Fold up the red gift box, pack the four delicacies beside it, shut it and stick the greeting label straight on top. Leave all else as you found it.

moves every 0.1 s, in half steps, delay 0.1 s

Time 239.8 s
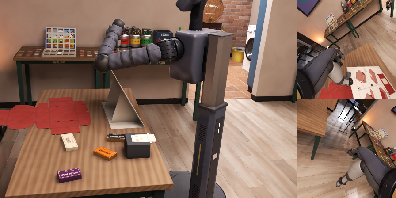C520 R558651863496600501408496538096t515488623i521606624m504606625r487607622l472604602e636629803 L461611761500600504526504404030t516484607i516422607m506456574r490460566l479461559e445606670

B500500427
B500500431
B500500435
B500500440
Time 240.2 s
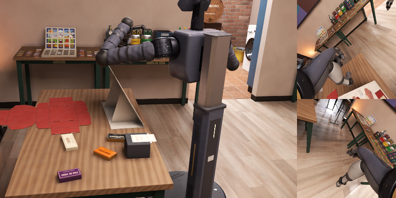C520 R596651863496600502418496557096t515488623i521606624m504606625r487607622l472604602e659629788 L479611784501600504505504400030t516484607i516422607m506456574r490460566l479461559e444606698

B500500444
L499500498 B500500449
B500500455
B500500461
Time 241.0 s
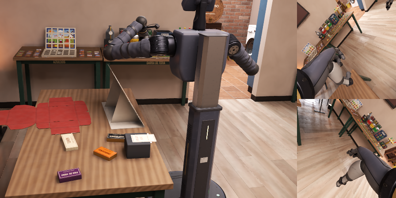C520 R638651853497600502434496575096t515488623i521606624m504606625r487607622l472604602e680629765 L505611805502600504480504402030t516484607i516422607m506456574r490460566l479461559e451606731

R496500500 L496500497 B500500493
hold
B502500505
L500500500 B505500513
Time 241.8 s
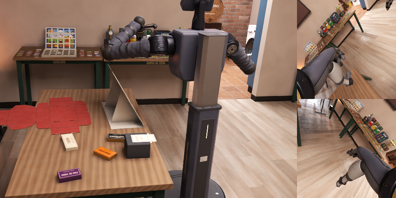C520 R625651861497600502429496571096t515488623i521606624m504606625r487607622l472604602e673629776 L496611804502600504487504401030t516484607i516422607m506456574r490460566l479461559e447606726

L497500499 B517501544
R498500501 B518501550
L497500499 B520501554
B522501558
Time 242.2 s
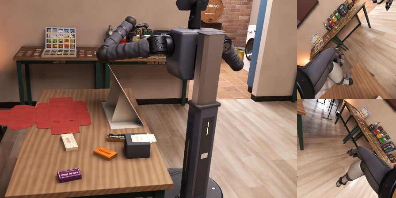C520 R596651874496600502420496559096t515488623i521606624m504606625r487607622l472604602e656629797 L477611798501600504502504400030t516484607i516422607m506456574r490460566l479461559e440606713

B524501564
R497500499 B526502569
L497502499 B527502572
B528502574
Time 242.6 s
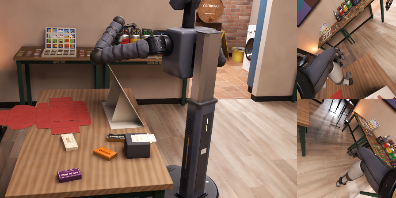C520 R553651884496600501409496541096t515488623i521606624m504606625r487607622l472604602e628630821 L452611785500600504522504403030t516484607i516422607m506456574r490460566l479461559e433606694

B529502576
L501498497 B530502579
B531502581
R497500499 B532503583
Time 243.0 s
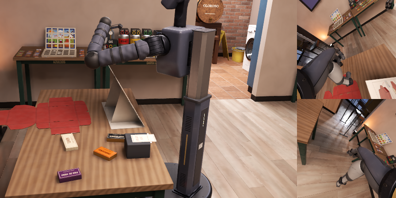C520 R502651885496600500402496519096t515488623i521606624m504606625r487607622l472604602e590630841 L427611764499600504545504411030t516484607i516422607m506456574r490460566l479461559e431606672

B532503584
B531503583
B531503581
B531503581
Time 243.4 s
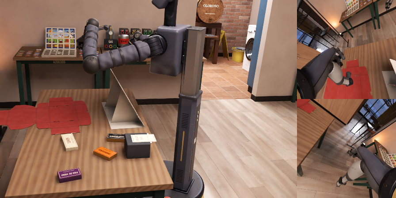C520 R448652871496600499400496493096t515488623i521606624m504606625r487607622l472604602e544630852 L407611736498600504567504425030t516484607i516422607m506456574r490460566l479461559e435606647

B531503580
B530503578
B529503575
R502498499 B528502572
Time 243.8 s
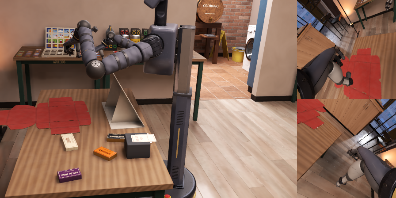C520 R402652846497600498405496469096t515488623i521606624m504606625r487607622l472604602e500630851 L396611705498600503583504444030t516484607i516422607m506456574r490460566l479461559e444606626

B526502568
B525502566
B523502563
L500500500 B522502557
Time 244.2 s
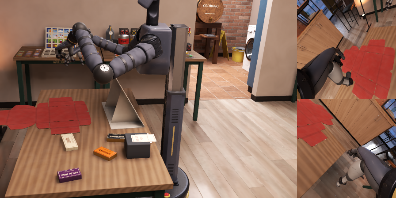C520 R369651817497600497414496450096t515488623i521606624m504606625r487607622l472604602e464630843 L392611678497600503592504462030t516484607i516422607m506456574r490460566l479461559e455606610

R503498501 B520502552
B518502546
B515502541
B513501535
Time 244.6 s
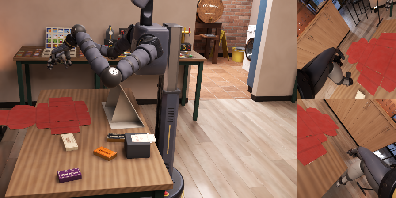C520 R349651793498600497422496438096t515488623i521606624m504606625r487607622l472604602e440629832 L392611658497600502597504476030t516484607i516422607m506456574r490460566l479461559e465606601

B511501530
R502500504 L501498502 B509501524
B506501519
B504501512
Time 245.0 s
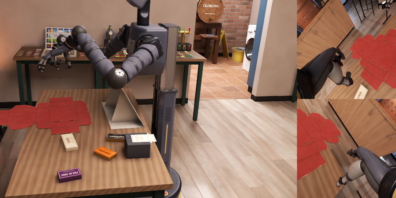C520 R341651780498600497427496432096t515488623i521606624m504606625r487607622l472604602e429629825 L394611648496600502598504483030t516484607i516422607m506456574r490460566l479461559e470606597

L502500504
hold
R501500502
L500498500
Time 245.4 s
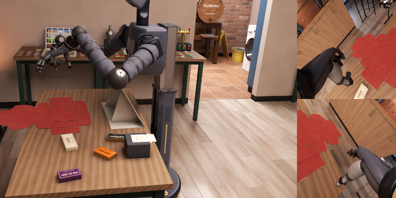C520 R341651779498600497427496432096t515488623i521606624m504606625r487607622l472604602e427629825 L394611648496600502599504484030t516484607i516422607m506456574r490460566l479461559e470606596

hold
hold
hold
hold
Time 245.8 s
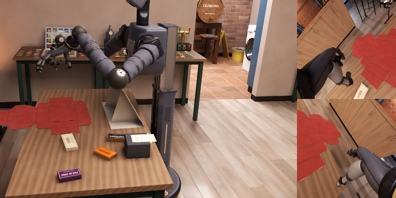C520 R340651779498600497427496431096t515488623i521606624m504606625r487607622l472604602e427629824 L394611648496600502599504484030t516484607i516422607m506456574r490460566l479461559e471606596

hold
R500504500 L500504500 B500500500
R500518500e500518500 L500518500e500518500
R500532500e500534500 L500532500e500534500
R500536500e498540501 L500536500e498538501
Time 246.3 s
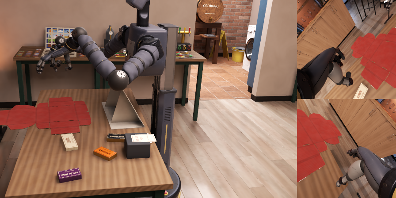C520 R341656779498600497427496431096t515488623i521606624m504606625r487607622l472604602e427633824 L394615648496600502599504484030t516484607i516422607m506456574r490460566l479461559e471610596

R500526500e498530501 L500526500e500528500
R500512500 L500514500
L502502499
hold
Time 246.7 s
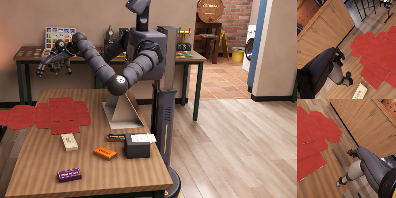C520 R340659779498600497427496431096t515488623i521606624m504606625r487607622l472604602e427637824 L394619648496600502599504484030t516484607i516422607m506456574r490460566l479461559e471613596

hold
hold
hold
R500500496
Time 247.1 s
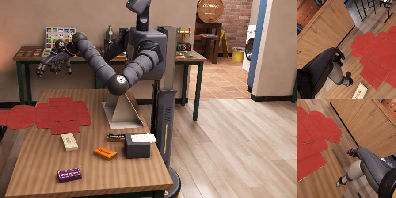C520 R340659779498600497427496431096t515488623i521606624m504606625r487607622l472604602e427637824 L394619648496600502599504484030t516484607i516422607m506456574r490460566l479461559e471613596

R500500487498496501500
R498498471498490501500e489492497
R495498457498486501500e482484496
R494498446496484502500e477482494
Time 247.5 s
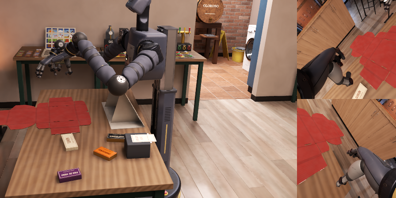C520 R340659773497600496432495427096t515488623i521606624m504606625r487607622l472604602e425636823 L394619648496600502599504484030t516484607i516422607m506456574r490460566l479461559e471613596

R496500438496482500500e475482491
R498498433496480502500e471480488
R498498428495478503500e468476488
R499500430494478501500e468470488
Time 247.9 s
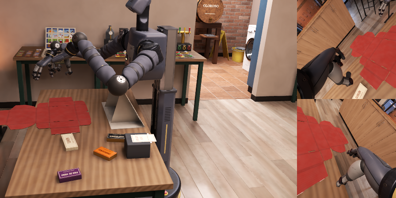C520 R339659758497600492444492418096t515488623i521606624m504606625r487607622l472604602e418631821 L394619647496600502599504484030t516484607i516422607m506456574r490460566l479461559e471613596

R500500436496480502500e468466488
R500502441498482501500e469464489
R500504450498484501500e470462491
R499504460498486501500e476462493
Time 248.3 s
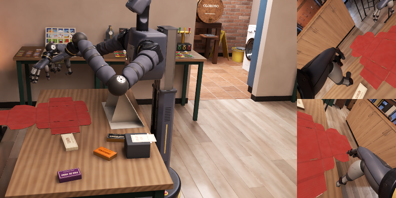C520 R339659745498600491456491411096t515488623i521606624m504606625r487607622l472604602e411623818 L394619647496600502599504484030t516484607i516422607m506456574r490460566l479461559e471613596

R497504470501490502500e478462494
R496504480501492502500e481466494
R493504488501494502500e485466497
R493504492501496502500e484468495
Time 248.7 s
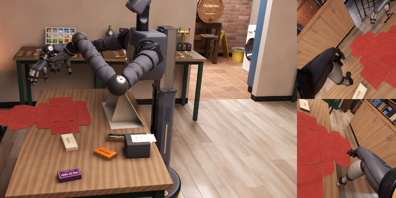C520 R338660740498600491463491408096t515488623i521606624m504606625r487607622l472604602e407615817 L394619647496600502599504484030t516484607i516422607m506456574r490460566l479461559e471613596

R492504498503498501500e489472497
R494502501e492480498
R496502502e496484500
R498502501
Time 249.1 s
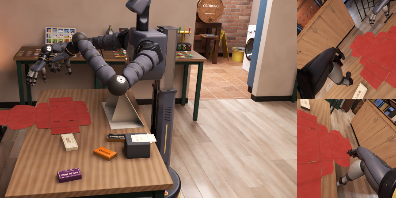C520 R336661740498600492463492407096t515488623i521606624m504606625r487607622l472604602e405610817 L394619647496600502599504484030t516484607i516422607m506456574r490460566l479461559e471613596

R498500501501498502500
hold
R500498500500500500500
hold
hold
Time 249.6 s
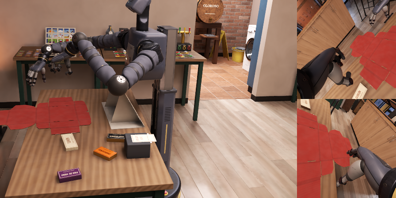C520 R336661740497600493464492407096t515488623i521606624m504606625r487607622l472604602e405610816 L394619647496600502599504484030t516484607i516422607m506456574r490460566l479461559e471613596

Ri499500500m500496500
Ri497500500m500476497r500484501l500495502
Ri496500500m501449480r500456492l502471507
Ri495500500m502445456r502438465l506442491
Rm502465456r503452448l507441463
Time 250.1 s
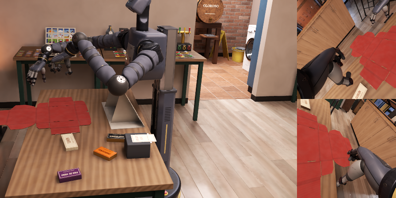C520 R336661740497600493464492407078t515488623i517605624m505556605r488561612l474572608e405610816 L394619647496600502599504484030t516484607i516422607m506456574r490460566l479461559e471613596

Rm501488473r502478457l505467455
Rm501497492l501493467
Rm500499495r500500495l500500489
Rr500500498l500500495
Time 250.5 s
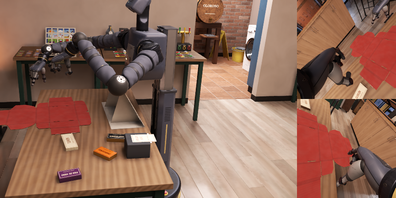C520 R336661740497600493464492407072t515488623i515605624m506543577r490539569l478539562e405610816 L394619647496600502599504484030t516484607i516422607m506456574r490460566l479461559e471613596

Rr500500498
Rl501500498
Rr500500498l501500499
Rr500501499
Rr500501499
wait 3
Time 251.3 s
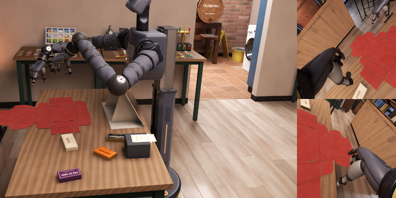C520 R336661740497600493464492407072t515488623i515605624m506544574r490540566l479539560e405610816 L394619647496600502599504484030t516484607i516422607m506456574r490460566l479461559e471613596

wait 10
R501516497t500508502i500486502 L482548509492500502500
R501530497t500512501i500483498 L464596517484500504500
R499542498t500511501i500485496 L456614519481504508500
R496546497t500510498i500488486 L457612517483508511500
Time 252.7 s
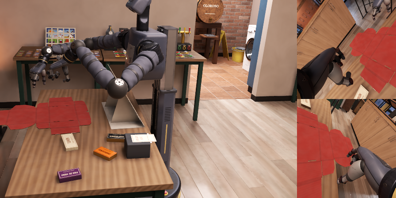C520 R336667739497600493464492407052t515499625i515588623m506544574r490540566l479539560e405612815 L388635650493600493598505483030t516484607i516422607m506456574r490460566l479461559e470620599

R498552496t500509494i501490485 L459612513487514514500
R498556496t500512486i500496492 L458612507492522515500
R498560496t500511484i500498495 L456614503498528513500
R498560496t501511496i501494497m500500499r500500499l500501499e499522485 L456614499504534507500
